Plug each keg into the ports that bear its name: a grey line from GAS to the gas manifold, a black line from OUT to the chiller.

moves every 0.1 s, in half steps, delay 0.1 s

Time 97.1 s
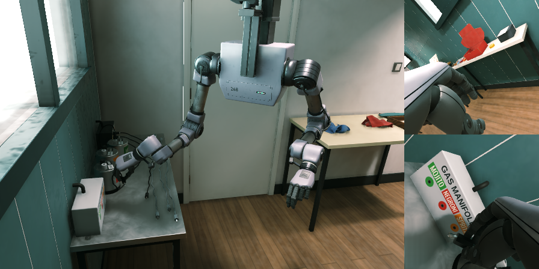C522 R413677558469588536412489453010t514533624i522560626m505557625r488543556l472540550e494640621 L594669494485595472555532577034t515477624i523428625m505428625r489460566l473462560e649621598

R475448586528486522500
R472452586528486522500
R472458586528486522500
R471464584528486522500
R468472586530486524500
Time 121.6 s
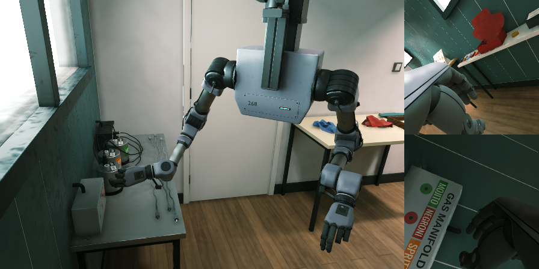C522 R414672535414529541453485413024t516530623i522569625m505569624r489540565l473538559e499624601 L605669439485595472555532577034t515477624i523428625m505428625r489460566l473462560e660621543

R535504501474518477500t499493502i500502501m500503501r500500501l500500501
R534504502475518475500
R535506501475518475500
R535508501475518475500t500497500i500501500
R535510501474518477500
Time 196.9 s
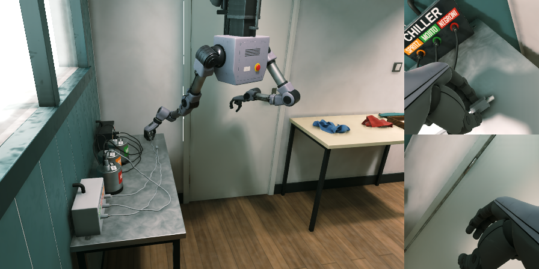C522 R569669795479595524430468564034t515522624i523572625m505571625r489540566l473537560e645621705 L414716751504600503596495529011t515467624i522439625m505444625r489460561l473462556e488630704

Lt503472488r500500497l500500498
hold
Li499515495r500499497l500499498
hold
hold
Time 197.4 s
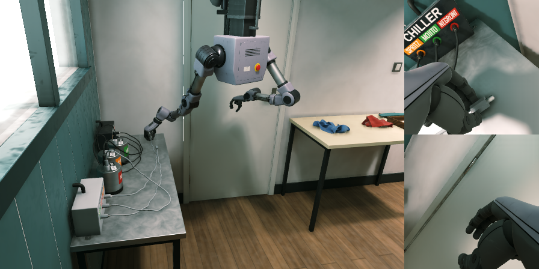C522 R569669795479595524430468564034t515522624i523572625m505571625r489540566l473537560e645621705 L414716751504600503596495529010t514467624i522440625m505444625r488459557l473462553e488630704

L500478500496502500500m500515493r500499499l500499498
L500452500492506502500
L497424493486512508500
L493414481479516511500
L487416468474518512500
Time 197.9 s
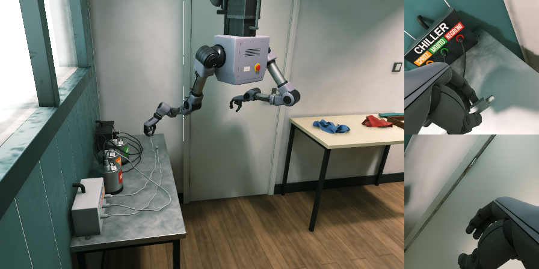C522 R569669795479595524430468564034t515522624i523572625m505571625r489540566l473537560e645621705 L414703749500600494598502522010t514467624i522440625m505445625r488458556l472461551e493634701

L482424461471520513500
L480432457468522513500
L483434456470522514500t504471488i499515494m500515492r500499500l500499500
L481434455470522514500
L482434453470522514500
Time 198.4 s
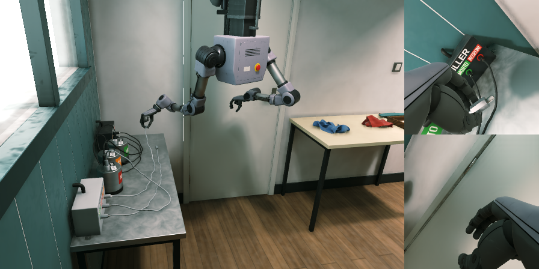C522 R569669795479595524430468564034t515522624i523572625m505571625r489540566l473537560e645621705 L409684737485594470599516501010t515467624i522440625m505445625r488457556l472460551e497637694

L482438453470522514500
L487440449470520514500
L489446441470520514500
L491450435470522514500
L495456429471522513500
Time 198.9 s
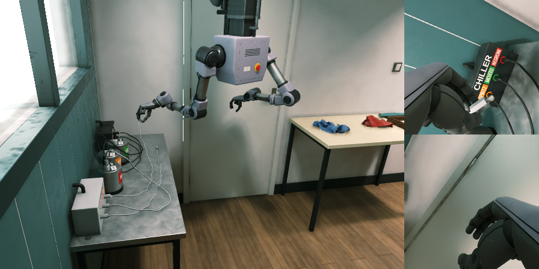C522 R569669795479595524430468564034t515522624i523572625m505571625r489540566l473537560e645620705 L404668723466580451594525476010t515468624i522440625m505445625r488457556l472460551e500641682

L499460422471522513500
L504464415470520514500
L505470409470520514500
L509476402470520514500
L512482394471522513500
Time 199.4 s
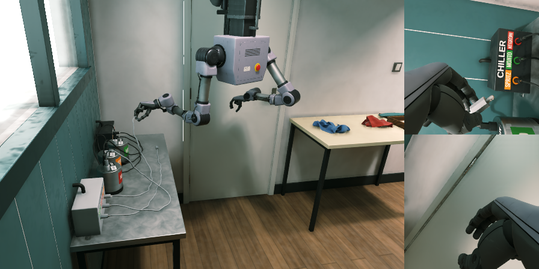C522 R569669795479595524430468564034t515522624i523572625m505571625r489540566l473537560e645620705 L405659700447561441584527453010t515468624i522440625m505445625r488457556l472460551e505642658

L516488392473520514500
L518494388474518512500
L521498391475518513500
L522500393476518511500
L522504389476516511500
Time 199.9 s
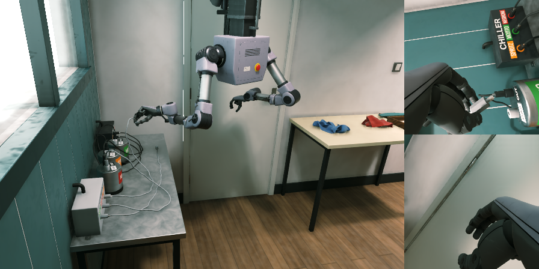C522 R569669795479595524429468563034t515522624i523572625m505571625r489540566l473537560e645620705 L409656672431541440571522433010t515468624i522440625m505445625r488457556l472460551e505628619

L520502388476516511500
L521502391476516511500
L518502391475516510500
L507504391475516510500
L486506394476516511500
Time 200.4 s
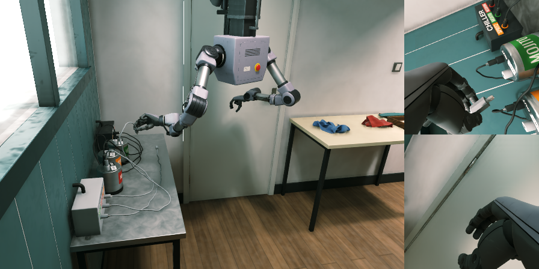C522 R569669795479595524429468563034t515522624i523572625m505571625r489540566l473537560e645620705 L413656644419521445558513420010t515468624i522440625m505445625r488457556l472460551e494599593

L450506417479514511500
L419508445483512508500
L399510461486508508500
L397512464487506506500
L406516465488506504500
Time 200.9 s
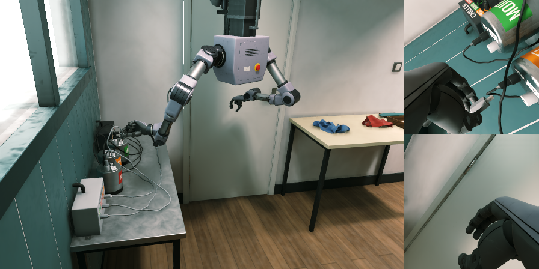C522 R569669795479595524430468564034t515522624i523572625m505571625r489540566l473537560e645620705 L393658629412507452548504412010t515468624i522440625m505445625r488457556l472460551e478590594

L413518465491506504500
L429518467493506503500
L448516474494504501500
L470512484
hold
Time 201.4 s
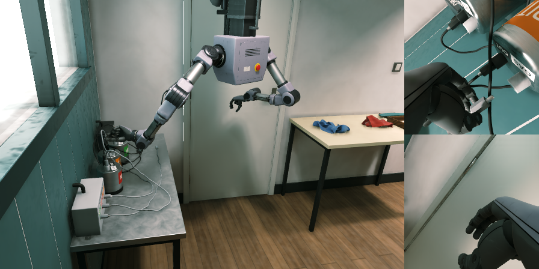C522 R569669795479595524430468564034t515522624i523572625m505571625r489540566l473537560e645621705 L376662622410501456544500410010t515468624i522440625m505445625r488457556l472460551e474595599

L500500500
hold
hold
L500516500498500499500
L502532501496500500500
L502538501
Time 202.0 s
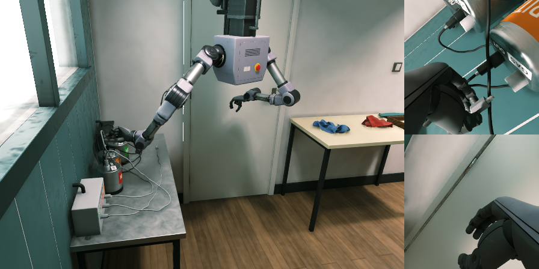C522 R569669795479595524430468564034t515522624i523572625m505571625r489540566l473537560e645621705 L376664622410502456544499410010t515468624i522440625m505445625r488457556l472460551e475599600

L501532503497500501500
L499522502
L500518500
L501514498499500497500
L505514496
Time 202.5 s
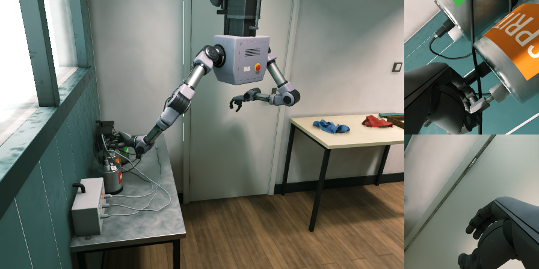C522 R569669795479595524430468564034t515522624i523572625m505571625r489540566l473537560e645621705 L376670622410500455544498410010t515468624i522440625m505445625r488457556l472460551e476605604

hold
hold
L506508499
hold
Lt505466484i499518493m500517490
L507512497t506459479i498522491m500521488
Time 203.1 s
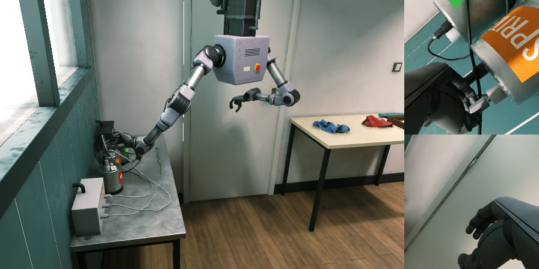C522 R569669795479595524430468564034t515522624i523572625m505571625r489540566l473537560e645621705 L376671622410501456544497410010t514467624i522440625m505445625r488457556l472460551e477605604

L509518496500500496500t506458478m500521487
L512524496i498523490m500522487
L513522494500498496500t507458477i498524490
L516526493499498494500
L519532493500498493500
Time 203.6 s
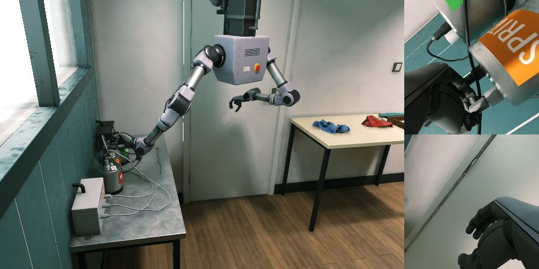C522 R568669795479595524430468564034t515522624i523572625m505571625r489540566l473537560e645620705 L377673622410501456544498410010t513466624i522439626m505444626r488457556l472460551e477607605

L520536491t508458477i498525489m500524486
L520532491500498493500
L522532490
L521530489
L514522490498498496500
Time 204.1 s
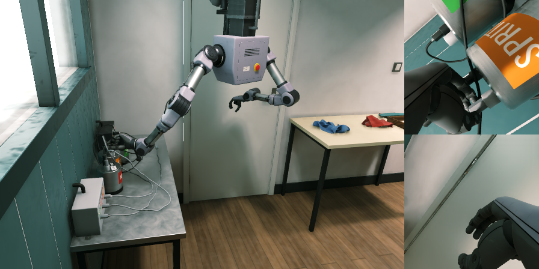C522 R568669795479595524430468564034t515522624i523572625m505571625r489540566l473537560e645620705 L377674622410502456544498410010t513466624i522439626m505444626r488457556l472460551e478608605

L505512492497500498500
L505510492
hold
hold
hold
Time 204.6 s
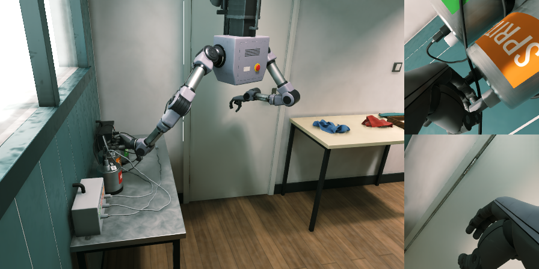C522 R569669795479595524430468564034t515522624i523572625m505571625r489540566l473537560e645621705 L377674623410501456544498410010t513466624i522439626m505444626r488457556l472460551e477608605

L503506495499498497500t507459478i498525489
L500500500500500500500t505469486i499518493m500516491r500501502l500501502
L500500500t503491497i500503498m500500497r500501505l500501504
Lt501507500i501493499m500488499r500502509l501502508
Lt501510500i501492499m500486499r500502507l501502506
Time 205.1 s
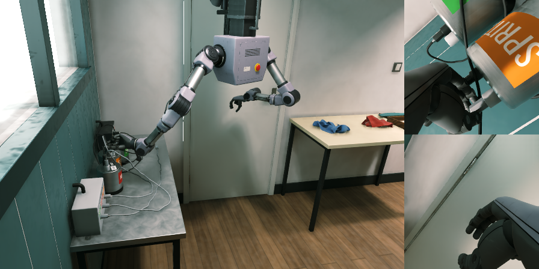C522 R569669795479595524430468564034t515522624i523572625m505571625r489540566l473537560e645621705 L377673623410501456544498410014t515467624i522437625m505440625r488459561l473461556e477608606

Lt501511501i501492500m500487500r500501505l500501504
Lt500506501i501493501m500496501
Lt500501500
L503500502t500501500i500495500m500499500
L521496511503498499500t500504500i501493500m500496500
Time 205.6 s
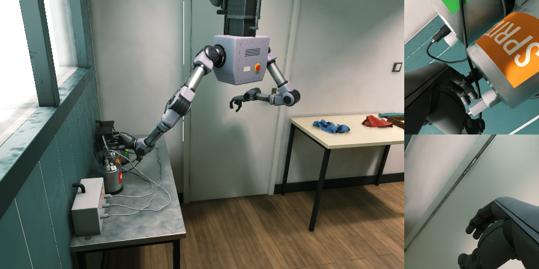C522 R569669795479595524430468564034t515522624i523572625m505571625r489540566l473537560e645620705 L377673623410501456544498410033t515477624i523427625m505429626r489460566l473462559e477607605

L543494522504498498500t500504500i500496500
L567492532505496496500i500501500m500498500
L584490539508494495500
L596488539509494496500
L603490536510492495500
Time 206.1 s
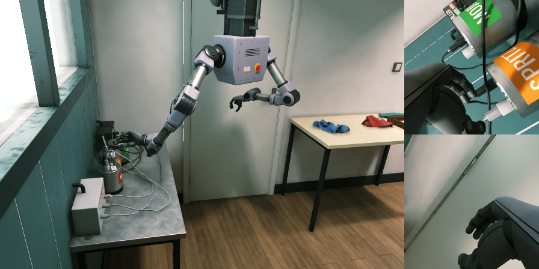C522 R569669795479595524430468564034t515522624i523572625m505571625r489540566l473537560e645621705 L395671631412507453547502412040t515480624i523425625m505426625r489460566l473462559e487604599

L602492533512492496500
L600492536513490494500
L587494545517488492500
L573494557524484489500
L549498566527482486500
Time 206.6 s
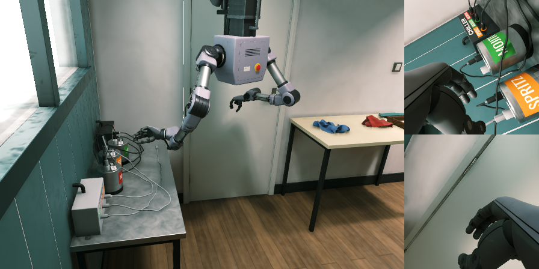C522 R569669795479595524430468564034t515522624i523572625m505571625r489540566l473537560e645621705 L419670642419521446557510418040t515480624i523426625m505426625r489460566l473462559e504607597

L530498566528480485500
L521500565528480485500
L520500567530480486500
L520502567530480486500
L517502563527480486500
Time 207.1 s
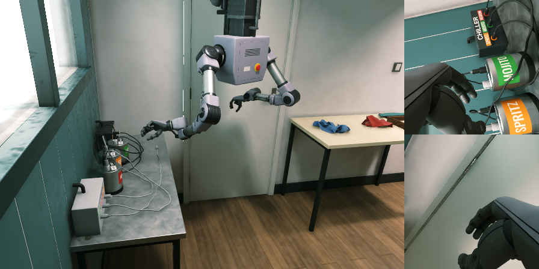C522 R569669795480595524430468564034t515522624i523572625m505571625r489540566l473537560e645621705 L426671658433545441572521434040t515480624i523426625m505426625r489460566l473462559e518621609

L516504562527480486500
L515508563528480485500
L512512560528480485500
L509516557528480485500
L507520556528480485500
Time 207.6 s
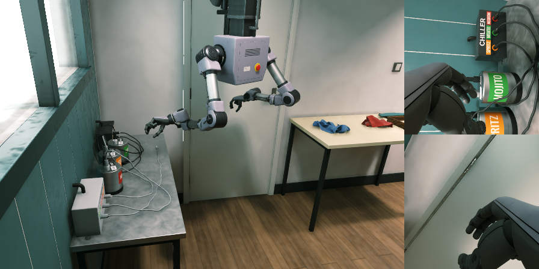C522 R569669795479595524430468564034t515522624i523572625m505571625r489540566l473537560e645621705 L430674674451568445586524455040t515480624i523426625m505426625r489460566l473462559e526633629

L506522555528480485500
L504526554528480485500
L503530552528480485500
L502532550530480486500
L500534549528480485500
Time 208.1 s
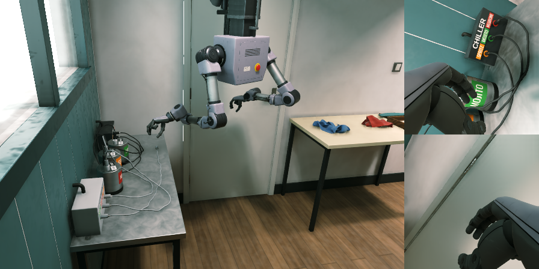C522 R569669795479595524430468564034t515522624i523572625m505571625r489540566l473537560e645621705 L432682688471586458595521477040t515480624i523426625m505426625r489460566l473462559e526639645

L497536550527482486500
L495540549528480485500
L495542549528480485500
L495542549528480485500
L496540547530480486500
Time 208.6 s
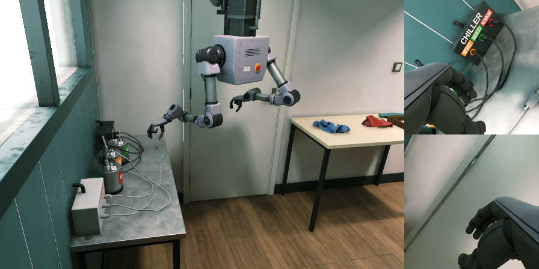C522 R569669795479595524430468564034t515522624i523572625m505571625r489540566l473537560e645621705 L432693702489597477599511498040t515480624i523426625m505426625r489460566l473462559e520642657

L496540545528480485500
L496542537527482486500
L496544533525482487500
L497544520521486489500
L498540511517490492500
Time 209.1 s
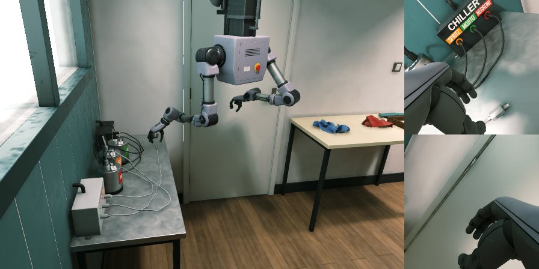C522 R569669795479595524430468564034t515522624i523572625m505571625r489540566l473537560e645621705 L431704712503600499599497516040t515480624i523426625m505426625r489460566l473462559e515643662

L499524502509494496500
hold
hold
hold
L501506498498500499500t500498500i500502500m500502500
L503512499t500495500i500505500m500505500
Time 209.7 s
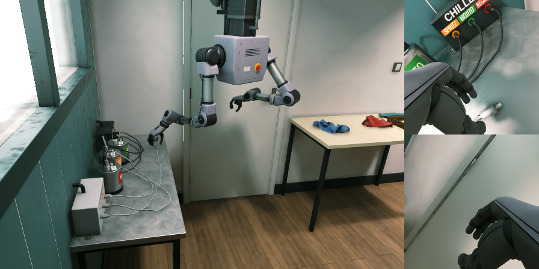C522 R569669795479595524430468564034t515522624i523572625m505571625r489540566l473537560e645621705 L431707713504600503598495518040t515480624i523426625m505426625r489460566l473462559e513643662

L502518501m500505500
L500520500t500496500i500504500m500504500
L500526500t500491498i500505499m500505498r500500499l500500499
L500528500t500501500i500501500m500501500r500501500l500500501
L500526500t500497500i500502500m500502500r500500499l500501500
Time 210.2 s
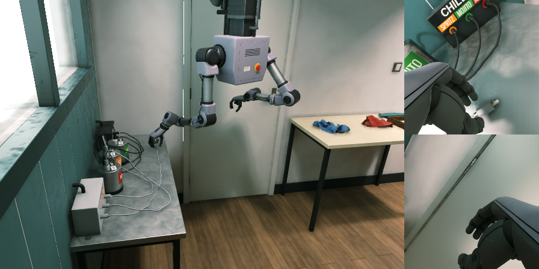C522 R569669795479595524430468564034t515522624i523572625m505571625r489540566l473537560e645621705 L431713712505600503598495518023t515472623i522433625m505433624r489460566l473462559e513643663

L500520500t501486496i499508498m500507498r500500498l500500498
L500512500t500499500i500501500m500501500r500499500l500500499
Lt500505501i500497501m500497501r500500501l500500501
Lt500509502i500495501
Lt500505501
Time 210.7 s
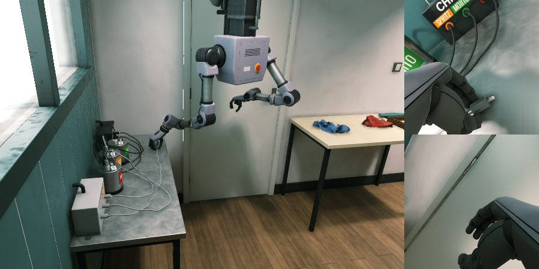C522 R569669795479595524430468564034t515522624i523572625m505571625r489540566l473537560e645620705 L431716713505600503598495518022t515472624i522435625m505435625r489460566l473463559e512643664

L501502498498500499500t500499501i500499501m500500501
Lt500494500i500503500m500504500
L501504498i500504500
Lt500494500i500505500m500505500
Lt500495500m500504500
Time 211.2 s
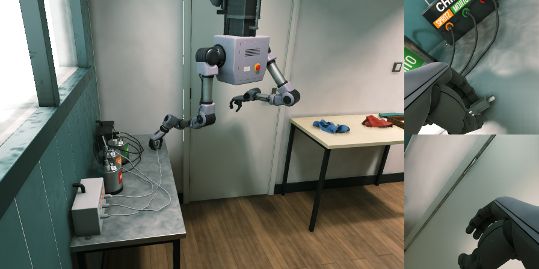C522 R569669795479595524430468564034t515522624i523572625m505571625r489540566l473537560e645621705 L431716713505600502598495518017t515469624i522436625m505438625r489460566l473463560e512643664

Lt500501500i500500501m500504500
Li500499500m500505500
Lm500505500
Lm500502500
Lt501487497i499507498m500503498r500500499l500500499
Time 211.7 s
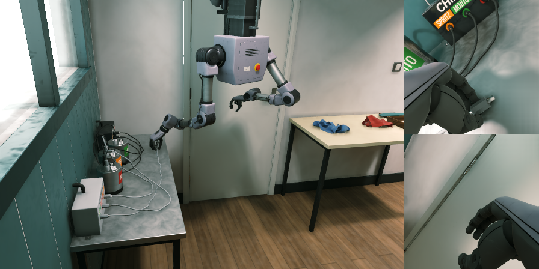C522 R569669795479595524430468564034t515522624i523572625m505571625r489540566l473537560e645621705 L431716713505600502598495518016t515471625i522437625m505444626r489460566l473463560e512643664

L503504499t502476492i499513496m500507495r500500497l500500497
Lt503469488i499516495m500512493
Lt503471488r500500497l500500497
Lr500500497l500500498
Li499516494m500513493l500500498
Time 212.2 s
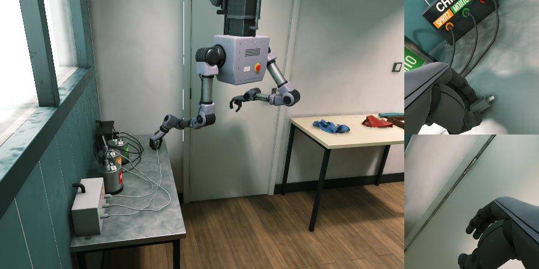C522 R569669795479595524430468564034t515522624i523572625m505571625r489540566l473537560e645621705 L431716713505600502598495518011t515467624i522439625m505443625r489460562l473463556e512643664

Lt504471487m500514493r500500497l500500498
hold
Lr500499497l500499498
hold
hold
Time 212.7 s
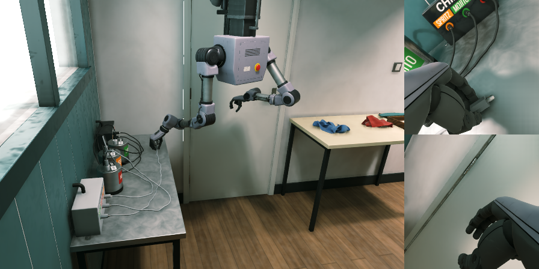C522 R569669795479595524430468564034t515522624i523572625m505571625r489540566l473537560e645621705 L431716713505600502598495518010t515466624i522439625m505443625r488459558l473462553e512643664

L503480499496502502500r500499499l500499498
L503454499492506505500
L498428496486510508500
L492416490480514509500r500499499l500499499
L487418483475518513500
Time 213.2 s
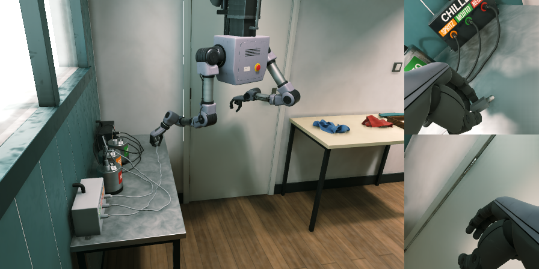C522 R569669795479595524430468564034t515522624i523572625m505571625r489540566l473537560e645621705 L431705712501600495599500513010t515466624i522439625m505443625r488458557l472461551e515643663

L484424476472520515500
L483432475470520514500
L481434474470520514500
L481434474472520515500
L482436472472520515500
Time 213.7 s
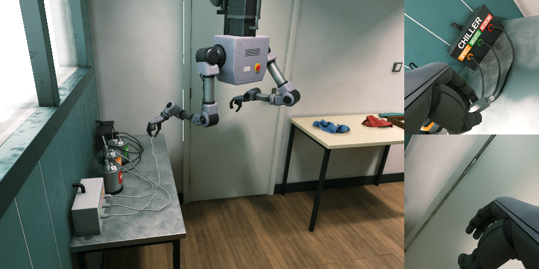C522 R569669795479595524430468564034t515522624i523572625m505571625r489540566l473537560e645620705 L426686705485595472599514494010t515466624i522439625m505443625r488457556l472460550e516642660

L484440473472520515500
L484440473472520515500
L486444473472520515500
L486450473472520515500
L489456472472520515500
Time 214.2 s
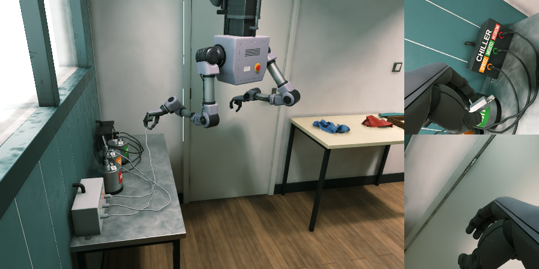C522 R569669795479595524430468564034t515522624i523572625m505571625r489540566l473537560e645620705 L421670697466582454593522472010t515466624i522439625m505443625r488457556l472460550e517642654

L491462473472518515500
L492464471472520515500
L494470472472520515500
L495476471472520515500
L497482470472520515500
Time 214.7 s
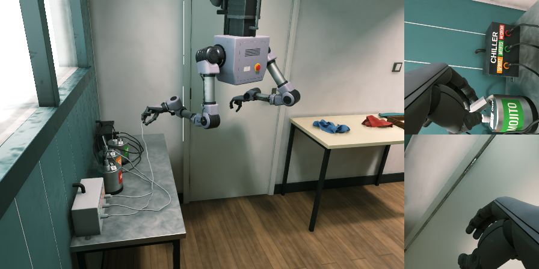C522 R569669795479595524430468564034t515522624i523572625m505571625r489540566l473537560e645620705 L418660690447563443583525450010t515466624i522439625m505443625r488457556l472460550e517639643

L498488468472520515500
L500494469472520515500
L502500471472520515500
L503502469472520515500
L503502469472520515500
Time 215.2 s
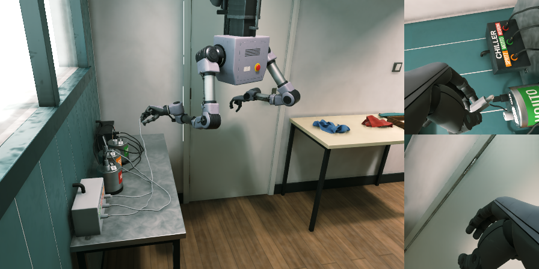C522 R569669795479595524430468564034t515522624i523572625m505571625r489540566l473537560e645620705 L418657682430540441569520431010t515466624i522439625m505443625r488457556l472460550e517633628

L500502469472520515500
L486504465473520514500
L467506463473520514500
L435506464476516511500
L411508466482512510500
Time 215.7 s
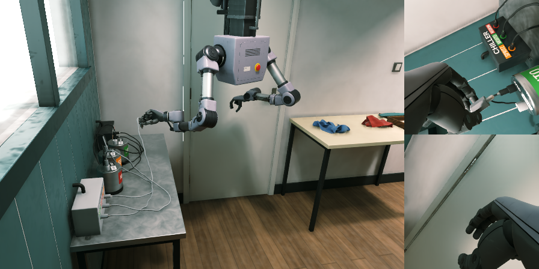C522 R569669795479595524430468564034t515522624i523572625m505571625r489540566l473537560e645620705 L413657673416515448553508416010t515466624i522439625m505443625r488457556l472460550e505624613

L398508467487510509500
L399510465490508505500
L405514464491506504500
L417518467491506504500
L432518469493506503500
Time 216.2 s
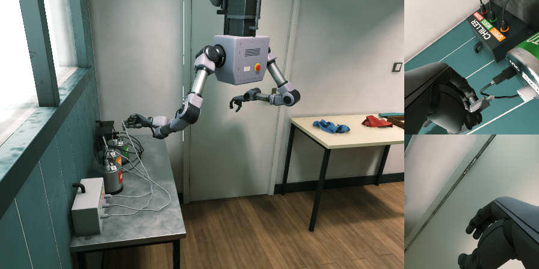C522 R569669795479595524430468564034t515522624i523572625m505571625r489540566l473537560e645620705 L388660664412505454547502412010t515466624i522439625m505443625r488457556l472460550e485617611

L449514473494504501500
L470510484
hold
L502502501500500500500
hold
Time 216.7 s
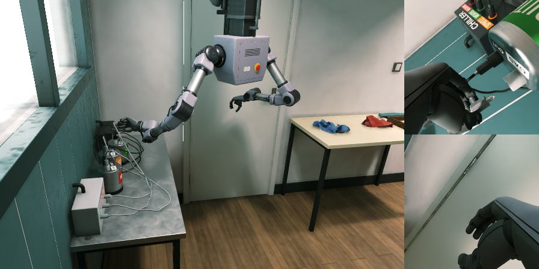C522 R569669795479595524430468564034t515522624i523572625m505571625r489540566l473537560e645620705 L379662660410502456544500410010t515466624i522439625m505443625r488457556l472460550e480616612

hold
hold
hold
hold
hold
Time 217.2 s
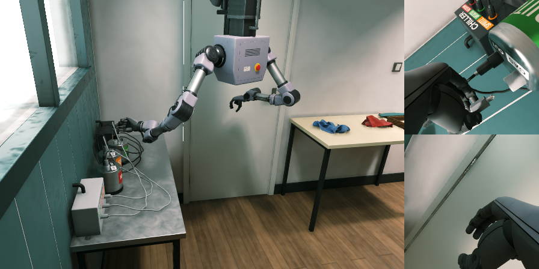C522 R569669795479595524430468564034t515522624i523572625m505571625r489540566l473537560e645621705 L379662660410502456544500410010t515466624i522439625m505443625r488457556l472460550e480616612

hold
hold
L497514501499500497500
L496528502498500496500
L498534503498500496500
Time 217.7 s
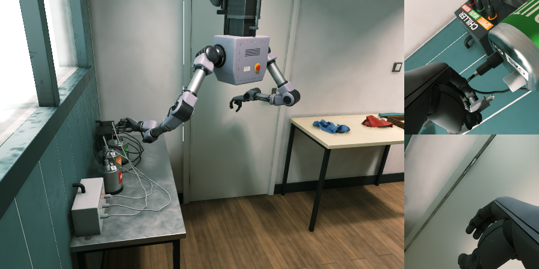C522 R569669795479595524430468564034t515522624i523572625m505571625r489540566l473537560e645621705 L379664660410503455544499410010t515466624i522439625m505443625r488457556l472460550e481617613

L499530502
L499520502
L498516499
L501514498499500497500
L504514498
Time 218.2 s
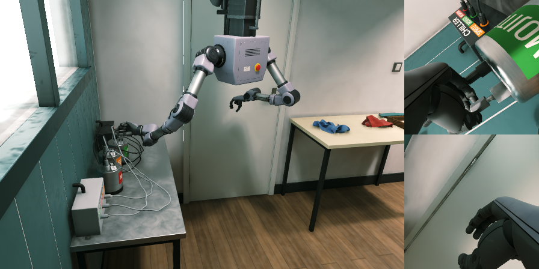C522 R569669795479595524430468564034t515522624i523572625m505571625r489540566l473537560e645621705 L378670660411503455544498410010t515466624i522438625m505443625r488457556l472460550e481620617

hold
hold
hold
hold
hold
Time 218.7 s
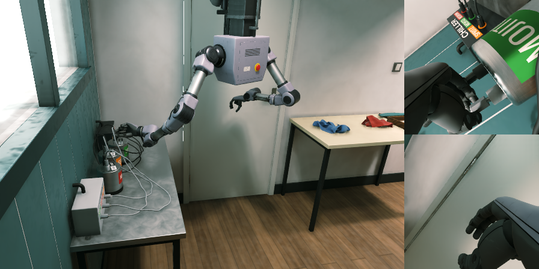C522 R569669795479595524430468564034t515522624i523572625m505571625r489540566l473537560e645621705 L378671660410504456544498410010t515466624i522438625m505443625r488457556l472460550e482621617

hold
hold
L504510498499500497500t504466484i498520492m500516491
L507514497t506460478i498523490m500520489
L508518495t506459477i498524490
